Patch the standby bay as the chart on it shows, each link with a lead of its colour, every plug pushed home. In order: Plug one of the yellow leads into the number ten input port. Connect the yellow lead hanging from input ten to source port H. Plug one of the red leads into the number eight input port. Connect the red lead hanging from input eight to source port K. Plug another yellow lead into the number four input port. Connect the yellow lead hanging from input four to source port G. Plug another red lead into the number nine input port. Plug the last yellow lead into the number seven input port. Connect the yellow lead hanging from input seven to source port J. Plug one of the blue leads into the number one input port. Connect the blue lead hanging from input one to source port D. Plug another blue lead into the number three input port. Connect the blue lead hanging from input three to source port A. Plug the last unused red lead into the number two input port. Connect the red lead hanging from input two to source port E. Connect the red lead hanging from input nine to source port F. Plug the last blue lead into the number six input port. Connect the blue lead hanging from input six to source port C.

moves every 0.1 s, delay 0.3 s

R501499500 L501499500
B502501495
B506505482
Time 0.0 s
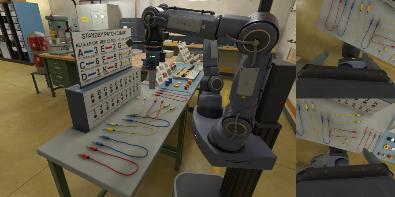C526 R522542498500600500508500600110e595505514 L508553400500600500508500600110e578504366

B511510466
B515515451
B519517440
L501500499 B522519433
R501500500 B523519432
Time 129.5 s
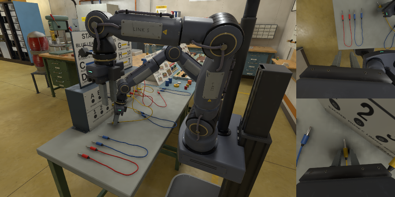C526 R455632447473596494476500597026e535534469 L471558367500600500556500583026e549505358

hold
hold
hold
hold
hold
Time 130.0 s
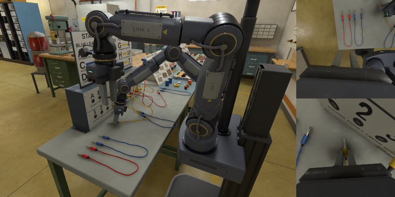C526 R455632447473596493476500597013e535534470 L471558367500600500556500583026e549505358

hold
R503487499500501500500
R506473498500502500500
R509459499500505500500
R512453502500508500500
R518452511500511500500
R524459523501512500500
R528466532500513500500
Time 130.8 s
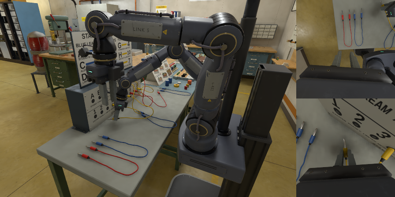C526 R457620447473596495482500598013e542526469 L471558367500600500556500583026e549505358

R530472536500514499500
R531475539500514499500
R532477540500514500500
R532480541500514500500
R532482542501514499500
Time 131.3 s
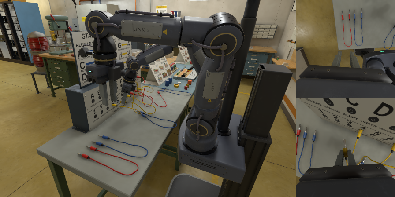C526 R470600461472596501506500600013e559512475 L472558367500600500556500583026e549505358

R532483543501514499500
R531483543500513500500
R531484544500512500500
R531485545500510499500
R529486546500507499500
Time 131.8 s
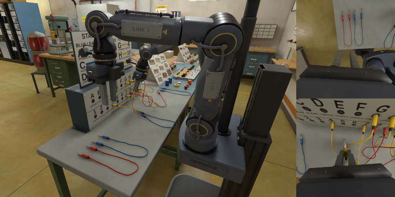C526 R487590483474596508531500595013e577504484 L471558367500600500556500583026e549505358

R525488547500504500500
R518493549
R508499549501501500500
R490509541
R474519529
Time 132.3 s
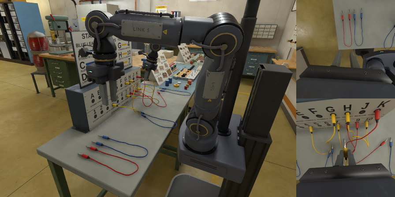C526 R501583507475596511543501590013e591503494 L472558367500600500556500583026e549505358

R471520519
R478515512
R486508506
R492505504
R497502502
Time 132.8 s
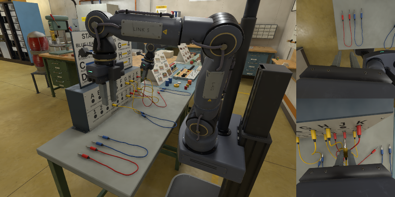C526 R493591525476596512544500590013e576507496 L471558367500600500556500583026e549505358

R498501501
hold
hold
hold
R497500502
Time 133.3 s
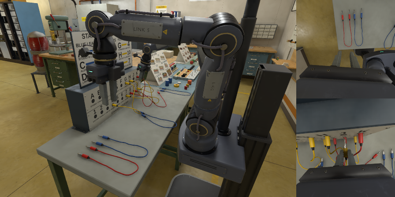C526 R489593526475596512544500590013e573508497 L472558367500600500556500583026e549505358

R493500504
R489500506
R487499506
R487499507
R487499507
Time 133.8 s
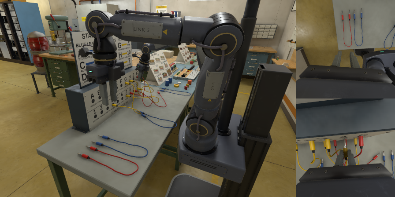C526 R486593528475596512544500590013e570509497 L472558367500600500556500583026e549505358

R486499508
R485499508
R489500507500500502500
R493499504
hold
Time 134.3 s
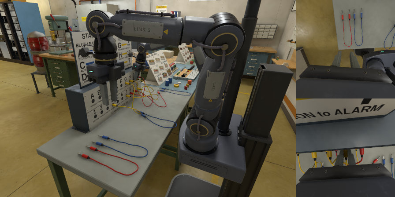C526 R480593531477597511544500590013e563513498 L472558367500600500556500583026e549505358

hold
R498499502
R502499501
R503499500
R502499500501500501513
hold
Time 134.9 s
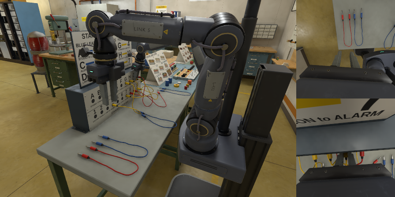C526 R480593531476596511544501590013e564512498 L472558367500600500556500583026e549505358

hold
hold
hold
hold
hold
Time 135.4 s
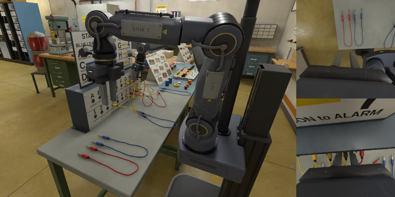C526 R480593531475596512544500590026e565512498 L472558367500600500556500583026e549505358

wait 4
R502499499
hold
R501499500
hold
R502498500 L501500502
R507489497 L501504512501501501500
R515478495 L500510525501502502500
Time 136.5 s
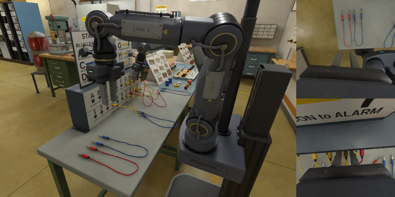C526 R480593530475596512544500590026e565512498 L472558367500600500556500583026e549505358

R528471499499499498500 L500515537502502503500
R540470505498498496500 L499519546503503504500
R548473511498497496500 L499521552504503504500
R550478515498497496500 L499521553504503505500
R552481518498497495500 L499521552504504505500
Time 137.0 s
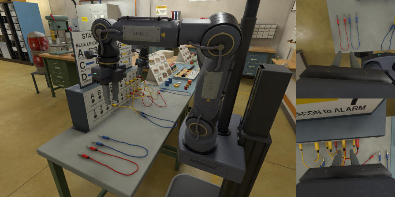C526 R491582530478597510543500591026e576507498 L471565382496600503559500581026e548505358

R552483518498497494500 L500521551504504505500
R553483519498497494500 L503522551505504506500
R552485519498497494500 L506522550506504506500
R553485520498497494500 L510522550506504506500
R551485520498497494500 L512522549505504506500
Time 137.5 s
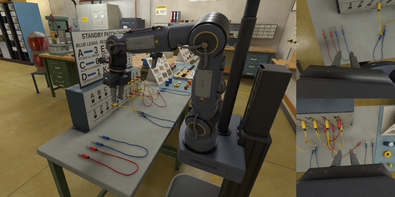C526 R518572539485599506537500593026e597504502 L470577410488599510564500577026e543505362

R551485520498498494500 L516522547505504506500
R552485520498498495500 L519523547506505505500
R551485519499497495500 L523522544506505505500
R549486518499497495500 L525522542505504505500
R539488514 L527523541505503505500
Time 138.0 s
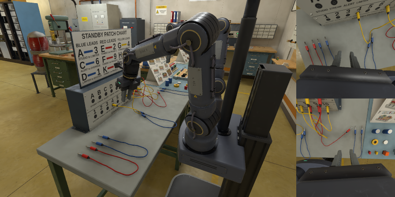C526 R545564550494600501533501595026e612505503 L478589437479596521570500571026e537505369

R528491510499499498500 L528524541505503504500
R515495505500500498500 L528525539505504504500
L526526536505504504500
L520525526504503503500
L512521515e502501528
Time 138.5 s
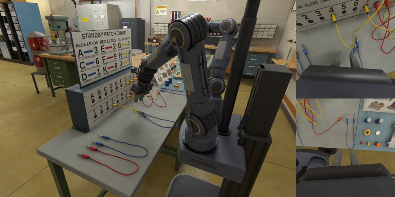C526 R563559557499600500530501595026e619506502 L492603459473591530574500567026e532505382

L506516506502501501500e503501520
L502511501
L500505498
L500503499
hold
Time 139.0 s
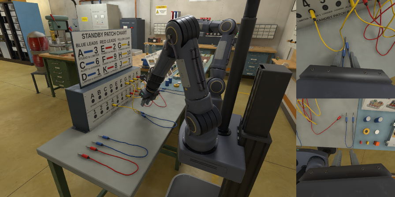C526 R563559557500600500530500595026e619506502 L498613468471589535577500564026e532505395

hold
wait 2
L500499498
R501499498 L500499497
hold
hold
